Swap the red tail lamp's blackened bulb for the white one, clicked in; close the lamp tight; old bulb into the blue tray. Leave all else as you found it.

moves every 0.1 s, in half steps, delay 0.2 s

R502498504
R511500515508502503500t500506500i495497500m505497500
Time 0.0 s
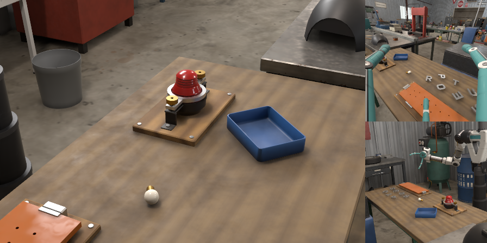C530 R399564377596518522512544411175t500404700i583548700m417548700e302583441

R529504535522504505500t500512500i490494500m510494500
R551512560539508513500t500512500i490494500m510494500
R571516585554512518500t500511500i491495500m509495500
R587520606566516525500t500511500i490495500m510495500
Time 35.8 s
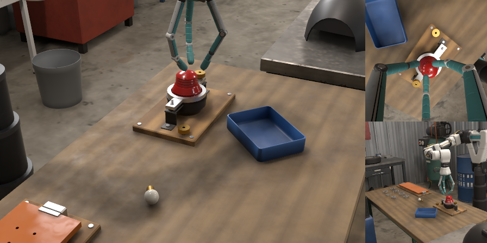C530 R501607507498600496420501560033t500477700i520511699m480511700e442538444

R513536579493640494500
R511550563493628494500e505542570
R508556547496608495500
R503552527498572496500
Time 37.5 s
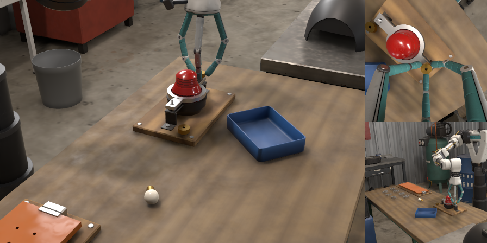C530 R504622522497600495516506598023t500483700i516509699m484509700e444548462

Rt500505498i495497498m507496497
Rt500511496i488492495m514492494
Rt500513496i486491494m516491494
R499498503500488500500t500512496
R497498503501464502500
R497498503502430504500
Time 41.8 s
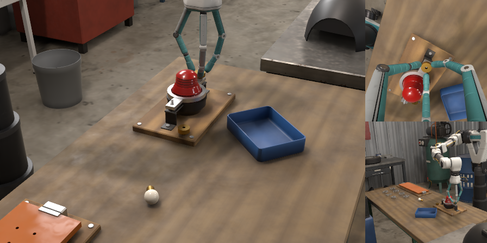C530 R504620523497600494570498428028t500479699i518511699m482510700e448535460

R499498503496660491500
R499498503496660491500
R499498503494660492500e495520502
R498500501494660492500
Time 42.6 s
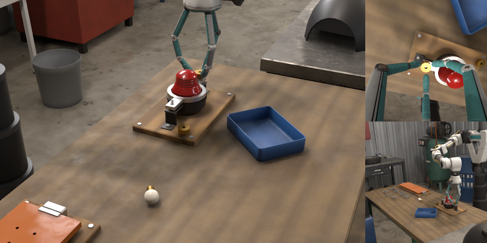C530 R504620523497600495423494437030t500479699i519511699m481511699e447539460

R499498503494660492500
R499498503494660492500
R499498503494660492500
R499498503494660492500
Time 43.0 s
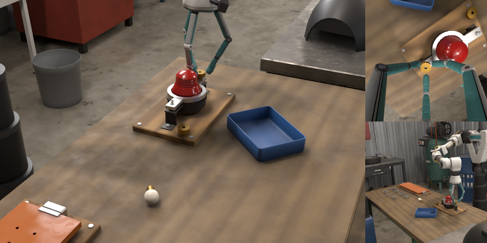C530 R504620522497600495402498520030t500479699i519511699m481511699e446542460

R499498503494660492500e492524508
R499500503496658491500
R497506503496642491500
R499512503497618493500
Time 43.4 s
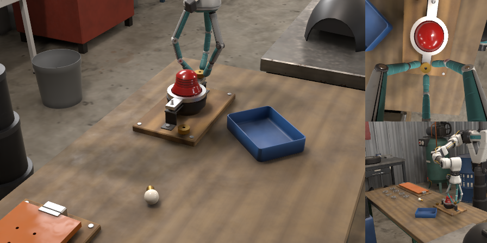C530 R504620523497600495463504593030t500479699i519511699m481511699e445545461

R499510503498578495500
hold
hold
hold
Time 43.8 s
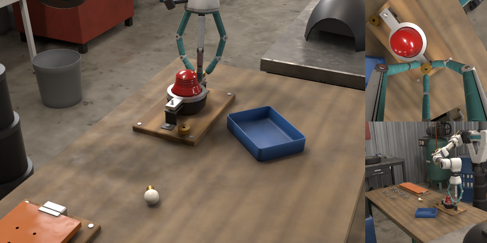C530 R504622523498600495512505599030t500479699i519511699m481511699e444548462

hold
hold
Rt500505500i496498500m504498500
hold
Rt500505500i496498500m504498500
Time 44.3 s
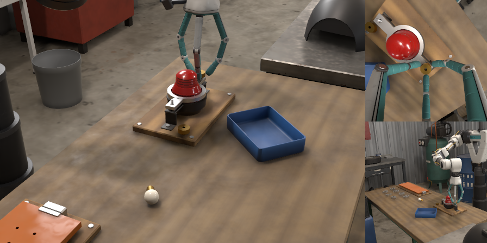C530 R504622523498600495516506599028t500480699i518510699m482511699e444548461

Rt500499500i496498500m504498500
Rt500503499i497498499m503498499
Rt500510497i490494496m510494496
Rt500517495i483490493m517490493
Rt500518494i481489492m520488492
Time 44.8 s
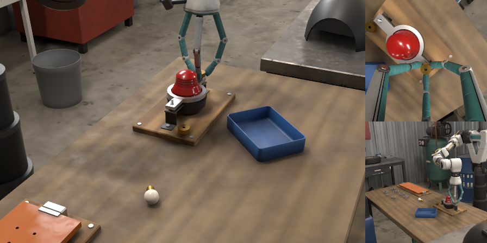C530 R504622523498600495516506599020t500483699i514508699m485509699e444548461

R499498503501480502500i481489492
R499496503502444504500t500516494
R499496503502406505500
R497496503502378505500i482487492m520490492
R497496503503360507500
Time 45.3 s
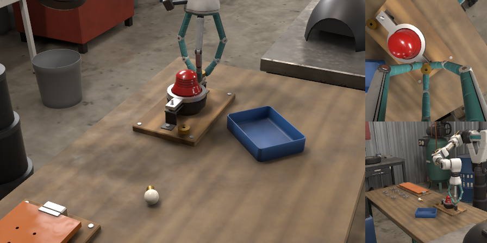C530 R504622522497600495500505600019t500484699i513509699m485507699e444547461

R497496503503352507500
R497496503503350507500m521491492
R497496503503348507500
R497496503504348509500
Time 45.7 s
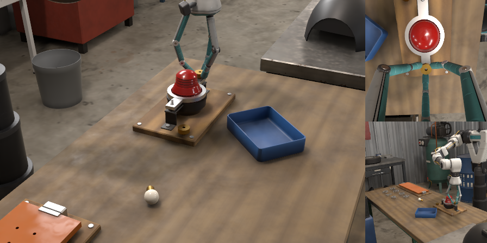C530 R504622522498600495424502565019t500484699i513508699m485507699e446544460

R497496503502348510500
R497496503504348509500i482486492m521492492
R497496503503348507500
R497496503503348507500
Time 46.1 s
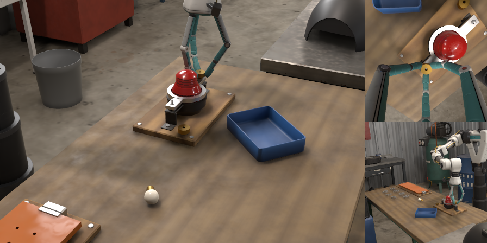C530 R504622523498600495400497498019t500484699i513508699m486507699e447541460

R496496502503346507500e503492501
R496496502504346509500
R498496501504348509500
R498496501504348509500
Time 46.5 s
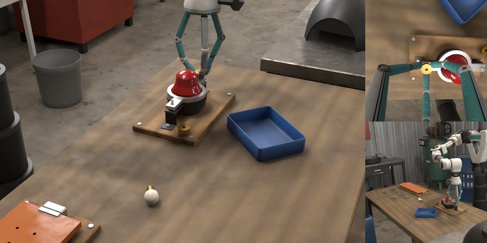C530 R504622523498600495443495418019t500485698i514508699m487509699e447539460

R498496501503348507500
R498496501503348507500t500514496i480486491
R498496501503348507500
R498496501504348509500
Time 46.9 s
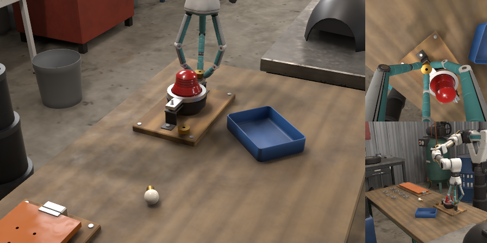C530 R504622523498600495513495401019t500485698i514508699m486509699e447537460

R499496503504348509500
R499496503504348509500
R499496503503346507500
R499496503502372505500
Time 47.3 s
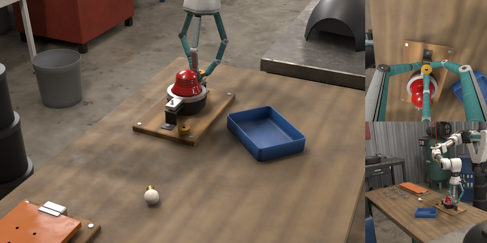C530 R504622523497600495588500452019t500484699i514508699m486509699e448535460

R499496503502416504500
hold
hold
hold
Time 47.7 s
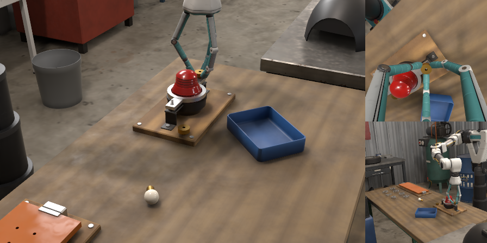C530 R504622523497600495600503506019t500484699i514507699m486509699e448533460

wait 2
Rt500511496i485491494m515493494
R497494503498504501500t500504499i495497498m505498498
R499488503497530499500t500499500i501500500m499500500
R499484503497560497500t500499500i501500500m499500500
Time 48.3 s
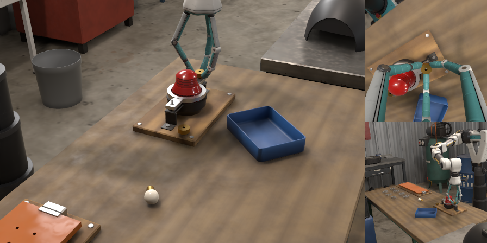C530 R504622523497600495600503508020t500484699i514508699m486509699e448533460

R499486503498600495500t500498500i501501500m499501500e500506500
R498492501497628493500t500498500i502501500m498501500e497514497
R498498501496648491500i502501500
R498498501494656492500
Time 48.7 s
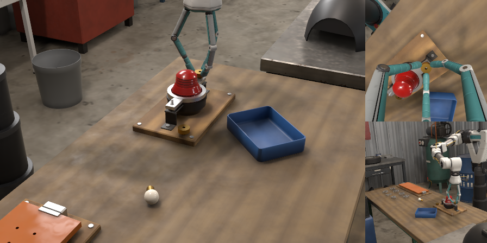C530 R504620523497600495593501464025t500481699i516509699m484510699e448534460

R497498503494660492500t500499500i501501500m499501500
R497498503496660491500t500499500i501501500
R499498503496660491500t500499500i501501500m499500500
R499498503496660491500t500499500i501501500m499500500
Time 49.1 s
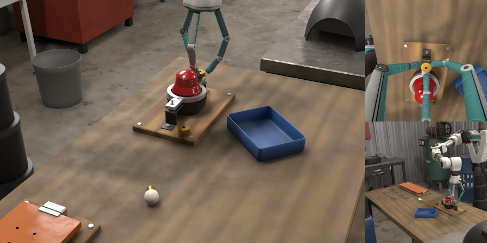C530 R504620523497600495533496406029t500479699i518510699m482511699e448535460

R499498503496660491500
R499500503494660492500
R497498503494660492500
R499498503494662492500e495518504
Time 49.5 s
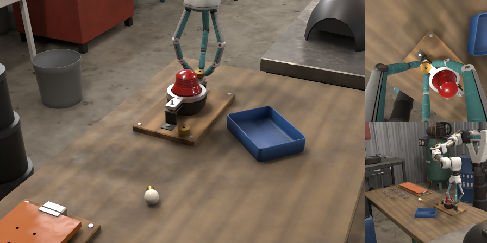C530 R504620523497600495448494415030t500478699i519511699m481511699e447537460

R499498503496662491500
R499498503496660491500
R498498501494660492500
R497498503494660492500
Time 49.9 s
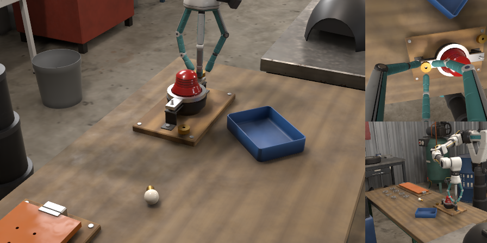C530 R504620523497600495403496476030t500478699i519511699m481511699e447540460

R499498503494660492500
R499498503496660491500
R499498503496660491500e494524505
R498500501496658491500
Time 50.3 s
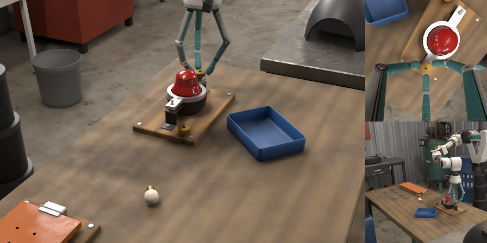C530 R504620523497600494420501560030t500478699i519511699m481511699e446542460

R499506503495642494500
R497512503495618494500
R497512503497578497500
R499506503
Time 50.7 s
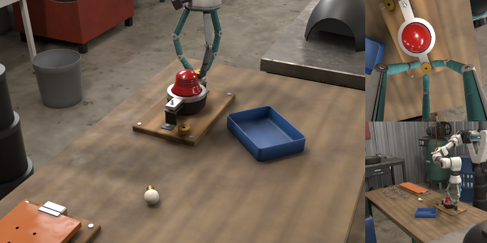C530 R504620522497600495491505599030t500478699i519511699m481511699e445546461

R499500503499516498500
hold
R499498503
hold
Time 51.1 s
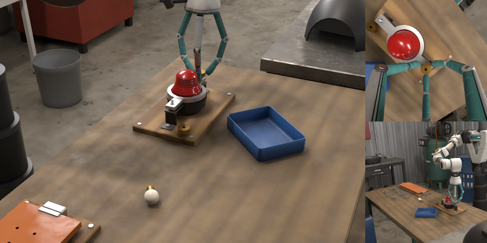C530 R504622523497600494516506599030t500478699i519511699m481511699e445547462

Rt500504500i496498500m504498500
hold
Rt500504500i496498500m504498500
Rt500505500i496498500m504497500
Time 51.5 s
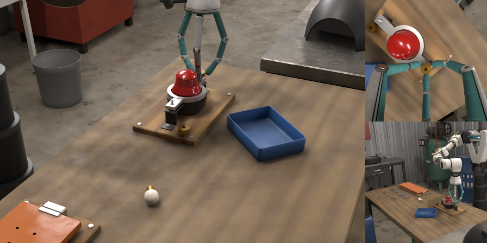C530 R504622523497600494516506599024t500481699i516509699m484509699e445547462

Rt500505499i493496498m507496498
Rt500511496i486492494m514492494
Rt500516494i479488491m521488491
Rt500515494m520488491
R499498503501480502500i481490492
R499498503502444504500
R499498503502406505500
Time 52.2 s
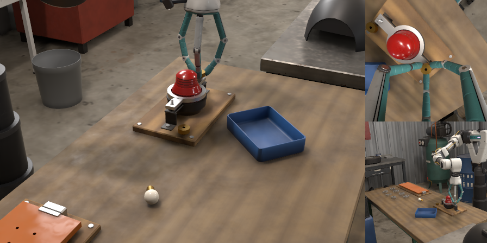C530 R504622523497600494516506599019t500484699i514507699m486509699e445547462

R499498503502378505500
R499496503503360507500
R499496503503352507500
R499498503504350509500
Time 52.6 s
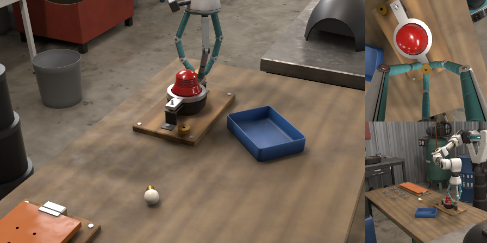C530 R504622522497600494466504594019t500484698i514507699m486508699e445544461

R499498503504348509500
R497498503504348509500
R497498503504348509500
R497498503504348509500
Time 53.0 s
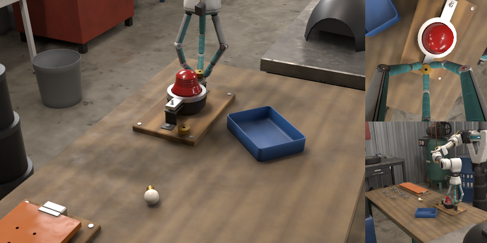C530 R504622522497600494408500539019t500484698i514507699m486508699e446541460

R497498503504348509500e503490503
R497498503504348509500
R497498503504348509500i480491492
R497498503504346509500
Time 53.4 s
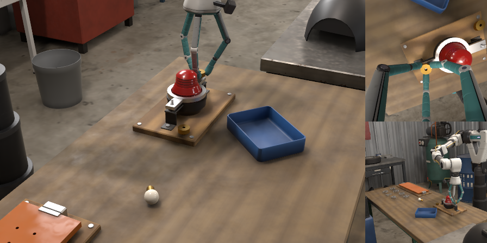C530 R504622522497600495414495448019t500484698i514507699m486508699e447539460

R497498503504346509500
R497498503504348509500
R495498502504348509500
R496498502504348509500
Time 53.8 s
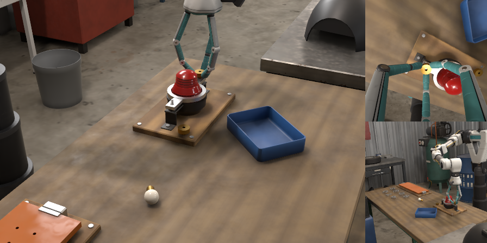C530 R504622523497600494472494404019t500485698i513508699m486508699e448537460

R496498502504348509500t500513496m521488491
R496498502504348509500
R496498502504348509500
R496498502504346509500
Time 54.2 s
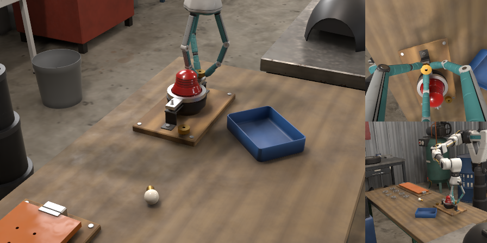C530 R504622523497600495561497421019t500485698i513508699m486508699e448535461

R497498499504346509500
R497498499503372507500
R498498501502418504500t500512496i482489492m521489491
R498498501501460502500
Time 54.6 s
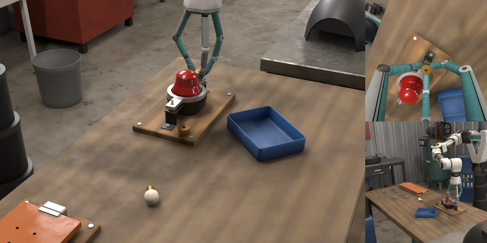C530 R504622523497600495598502482019t500485698i513508699m485508699e448533460

hold
Ri482490493m522489491
hold
hold
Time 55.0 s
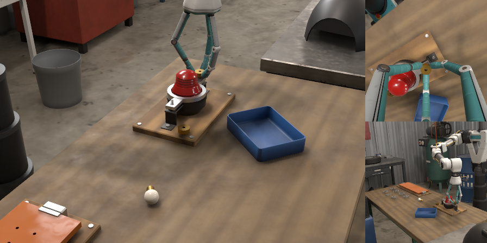C530 R504622523497600495600503508019t500484698i513508698m485508699e448533460

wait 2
R498496501t500506498i491495497m512495496
R498494501500504500500t500501500i500500501m500500501
R498490501499528498500t500499500i501500500m499500500e500504500
R498486501498560496500t500499500i501500500m499501500e499504498
R498488501498600495500t500498500i501501499m499501499e496510495
R498490501499630492500
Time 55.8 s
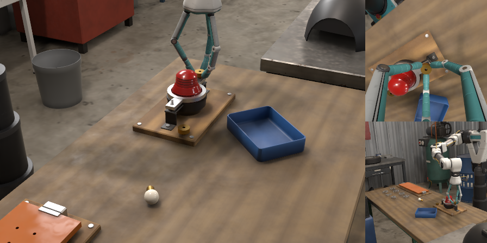C530 R504621523497600495600503500023t500483698i516509699m484509700e448533460

R498496501499648492500t500499500
R499498503499656492500i501501500m498500500
R499498503499660492500t500499500i502501500m498501500
R498498501497660493500t500498501i502501501
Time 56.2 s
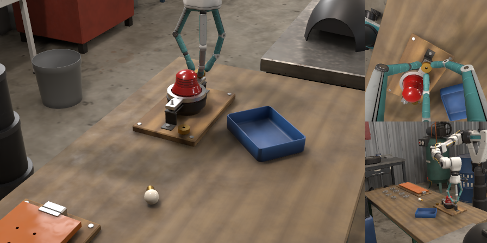C530 R504620523498600496570499428025t500481698i516510698m483510699e448535459

R498498501498660495500t500498501
R498498501499660494500t500498501i501500501
R498498501499660494500
R497498503499660494500
